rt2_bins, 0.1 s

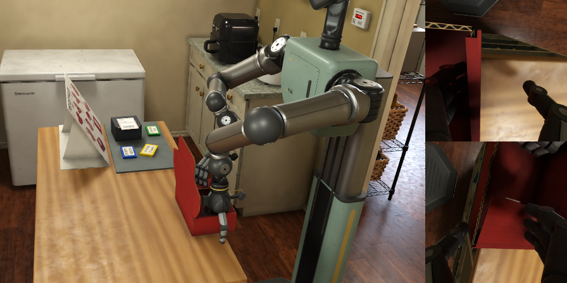R 378 -87 939, 28 32 -91, 87 32 38, 80, tips 0 -50 145, 23 48 146, 0 48 147, -23 50 146. L 425 130 888, 0 15 -99, -1 99 15, 81, tips 0 50 145, 23 -47 147, 0 -49 147, -23 -49 147. Base. Camera 893 1242 1821, -32 -84 -45, -95 31 9

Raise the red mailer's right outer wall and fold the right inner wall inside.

0 127 131 127 120 131 127 94 128 128 128 128 128 128 128 128 128 128 127 128 128 128 128 128 128 128 78 128 128 128 128 128 128 128 128 128 128 128 128 128 128 128
